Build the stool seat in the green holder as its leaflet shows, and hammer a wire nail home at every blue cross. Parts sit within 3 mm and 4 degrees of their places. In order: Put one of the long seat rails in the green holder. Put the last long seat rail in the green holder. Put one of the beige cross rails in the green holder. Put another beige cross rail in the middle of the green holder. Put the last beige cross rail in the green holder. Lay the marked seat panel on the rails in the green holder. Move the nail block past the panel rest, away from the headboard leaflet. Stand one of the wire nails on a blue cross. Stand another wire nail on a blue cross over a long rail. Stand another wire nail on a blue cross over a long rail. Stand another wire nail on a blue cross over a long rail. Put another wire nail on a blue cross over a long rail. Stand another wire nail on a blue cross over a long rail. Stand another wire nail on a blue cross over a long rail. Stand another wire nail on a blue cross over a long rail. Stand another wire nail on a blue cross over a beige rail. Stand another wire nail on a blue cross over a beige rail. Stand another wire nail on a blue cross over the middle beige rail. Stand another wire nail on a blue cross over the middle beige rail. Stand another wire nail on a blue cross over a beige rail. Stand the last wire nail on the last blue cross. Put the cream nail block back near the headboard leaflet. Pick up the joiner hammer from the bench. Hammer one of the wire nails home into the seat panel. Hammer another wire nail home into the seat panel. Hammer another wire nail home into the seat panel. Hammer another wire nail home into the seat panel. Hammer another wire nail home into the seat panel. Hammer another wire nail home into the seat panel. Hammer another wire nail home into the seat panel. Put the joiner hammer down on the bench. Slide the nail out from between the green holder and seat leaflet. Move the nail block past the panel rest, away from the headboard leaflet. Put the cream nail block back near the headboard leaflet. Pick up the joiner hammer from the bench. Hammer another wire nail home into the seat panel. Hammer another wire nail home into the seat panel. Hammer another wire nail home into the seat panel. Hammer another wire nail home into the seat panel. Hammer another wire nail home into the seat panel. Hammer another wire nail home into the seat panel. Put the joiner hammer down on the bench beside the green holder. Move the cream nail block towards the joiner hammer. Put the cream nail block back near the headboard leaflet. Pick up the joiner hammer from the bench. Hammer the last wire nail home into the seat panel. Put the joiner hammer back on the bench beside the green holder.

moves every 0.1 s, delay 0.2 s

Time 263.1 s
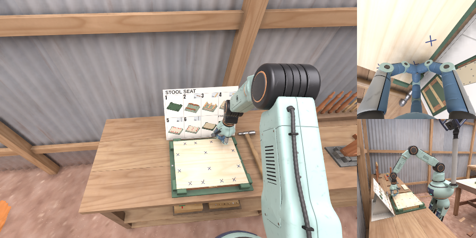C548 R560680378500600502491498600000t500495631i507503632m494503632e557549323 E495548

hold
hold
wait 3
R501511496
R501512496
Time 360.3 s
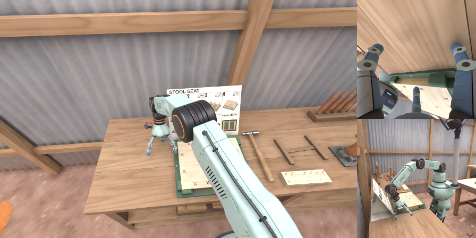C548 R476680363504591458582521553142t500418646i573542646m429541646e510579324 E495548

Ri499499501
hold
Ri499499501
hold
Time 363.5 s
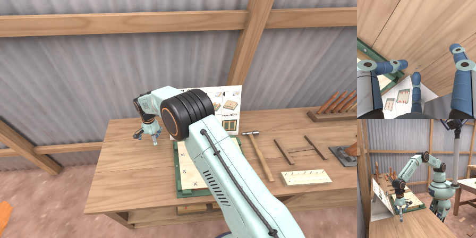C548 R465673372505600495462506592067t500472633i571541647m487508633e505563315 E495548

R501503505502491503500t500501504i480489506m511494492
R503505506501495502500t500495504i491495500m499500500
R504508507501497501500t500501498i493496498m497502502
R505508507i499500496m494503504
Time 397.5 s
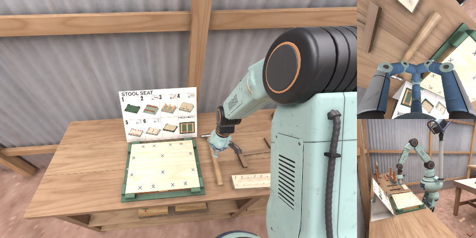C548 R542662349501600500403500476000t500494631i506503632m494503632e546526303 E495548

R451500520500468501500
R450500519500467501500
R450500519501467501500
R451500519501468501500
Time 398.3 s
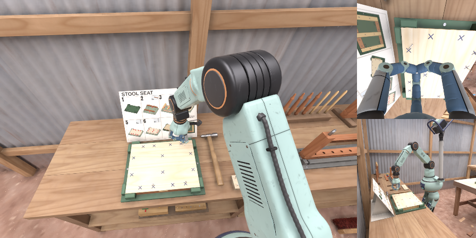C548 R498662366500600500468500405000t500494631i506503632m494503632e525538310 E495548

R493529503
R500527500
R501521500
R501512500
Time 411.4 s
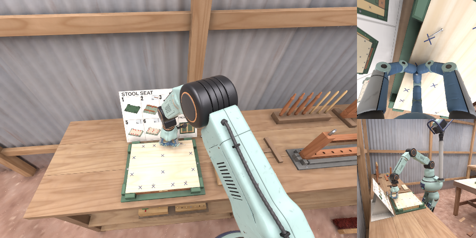C548 R487681370500600500492500400004t500490631i508506631m493507631e516555318 E495548

Rt500497501i504502501
Ri500500501m499500501
Ri499499501m500499501
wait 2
R500494499t500501500i500499500m500499500
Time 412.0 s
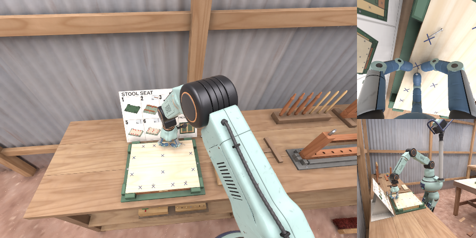C548 R487681370500600500492500400019t500483632i515510632m485510633e516555318 E495548

R501486499
R508480499t500503499i496497498m505496497
R517479499500499500500t500502500i498498500m502498499
R529487498500498500500t500504498i495496496m506496496
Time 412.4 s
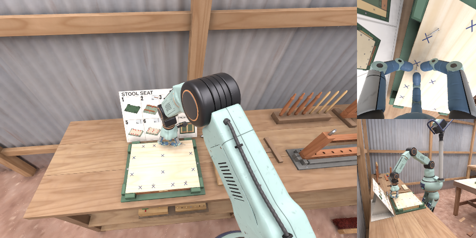C548 R487677370500600500492500400018t500484632i515509633m485509633e517553317 E495548

R538496497t500499501i501500501m499500501
R537501498500499500500t500500501i501500501
R530504498
R518509498500499499500m499501501
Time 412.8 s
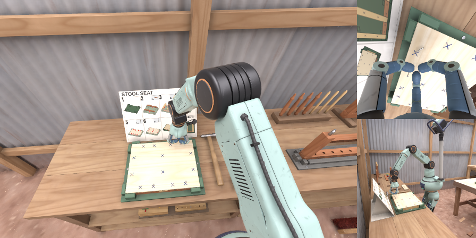C548 R500672369499600500494500400010t500486632i512506631m489506631e523546315 E495548

R508512500
R502509500
hold
hold
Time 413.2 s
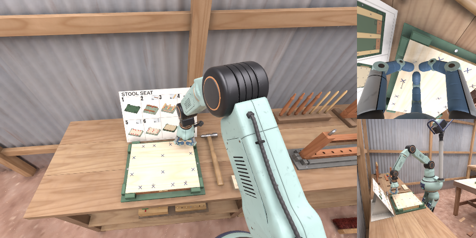C548 R507676369500600500495500400013t500486633i513507632m488507632e528546317 E495548

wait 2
R500501500
R500503500
R500505500
R500506501
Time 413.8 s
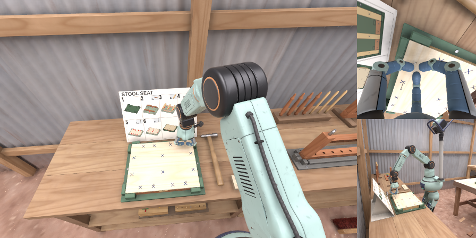C548 R507677369500600500495500400013t500486633i513507632m488507632e527546317 E495548

R500506501
R500506500
R500506500
R500506500
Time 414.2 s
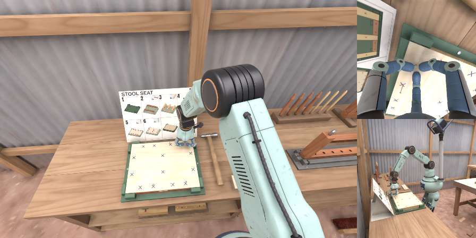C548 R507679369500600500495500400013t500486633i513507632m488507632e527548318 E495548

R500505500
R500504500
R500504500
R500504500
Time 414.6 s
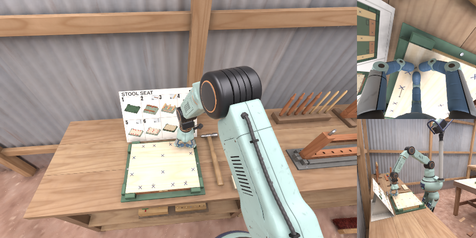C548 R507681369500600500495500400013t500486633i513507632m488507632e527550319 E495548

R500504500
R500500500
Ri500501501
Rt500499500
hold
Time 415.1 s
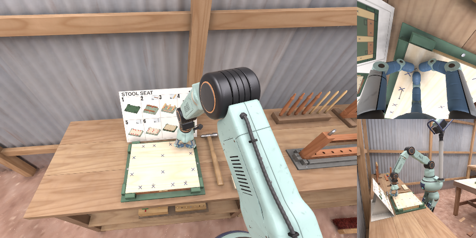C548 R507682369500600500495500400012t500486632i513507632m488507632e527551319 E495548

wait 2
Rt500505500i496498500m504498500
hold
R500501500t500505500i496497500m504497500
Rt500505500i496497500m504497500
Rt500504500i496498500m504497500
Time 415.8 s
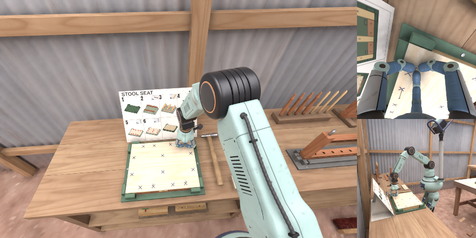C548 R507682369500600500495500400007t500489632i510506633m490506633e527551319 E495548

Rt500504500i496498500m504498500
Rt500501499i498499499m502499499
Rt500503497i496498496m504498496
Ri495497496m505497496
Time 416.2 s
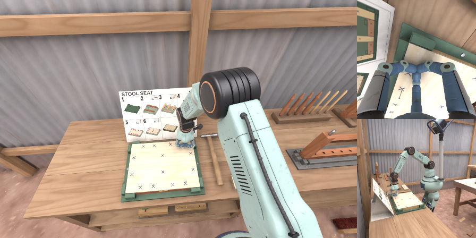C548 R507682369500600500495500400000t500493633i507504633m493504633e527551319 E495548

R500501500t500504497
Rt500504498
hold
hold
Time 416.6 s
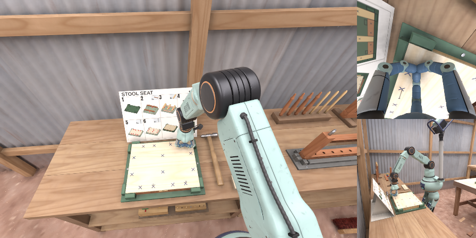C548 R507682369500600500495500400000t500493633i507504633m493504633e527551319 E495548

hold
R500497500
R500493500
R500490500
R500488500
R500485500
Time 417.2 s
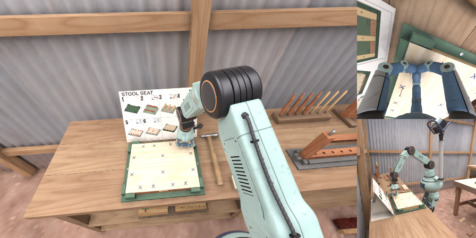C548 R507681369500600500495500400000t500493633i507504633m493504633e527550319 E495548

R500484500
R500489500
R500496500499500500500
hold
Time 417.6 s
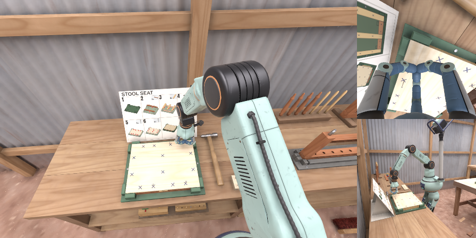C548 R507674369500600501495501400000t500493633i507504633m493504633e528545316 E495548

hold
hold
R500489500
R500476500
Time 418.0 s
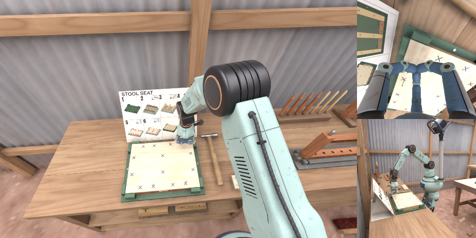C548 R507674369500600500495500400000t500493633i507504633m493504633e528545316 E495548

R500463500
R501457499500501500500
R510463495500508500500
R520477491500517500500
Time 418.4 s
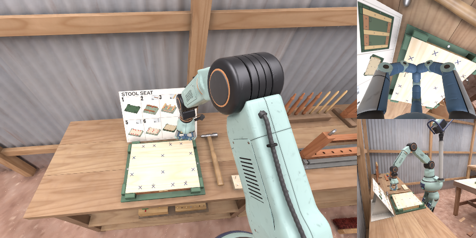C548 R507661369500600500495500400000t500493633i507504633m493504633e529539312 E495548

R525489489499522500500
R527496488499523500500
R529500487500524500500
R529500487500524500500
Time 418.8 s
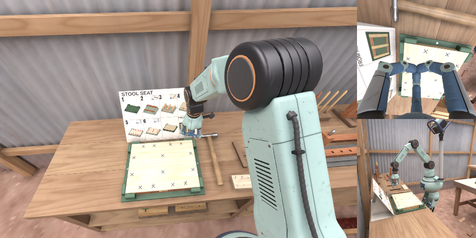C548 R516652365500600500469500405000t500493633i507504633m493504633e534530305 E495548

R529500487500524500500
R528500487499524499500
R528500488499524499500
R528500487500524500500
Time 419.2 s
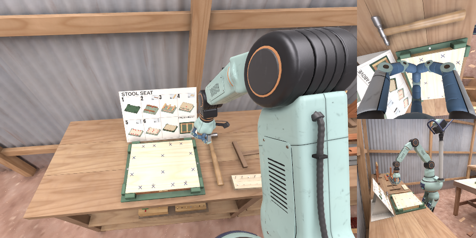C548 R529653360499600500437500422000t500493633i507504633m493504633e541526302 E495548

R529500487500524500500
R529500487500524499500
R529500487500524499500
R528500487500524500500
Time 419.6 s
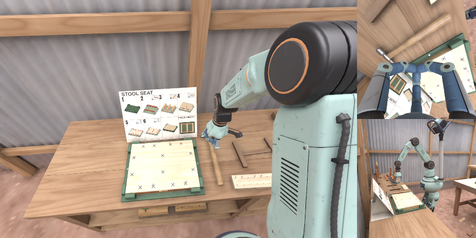C548 R540652355499600500416499446000t500493633i507504633m493504633e547523299 E495548

R528500487499524500500
R528500488499524499500
R528500487500524499500
R528500487500524500500
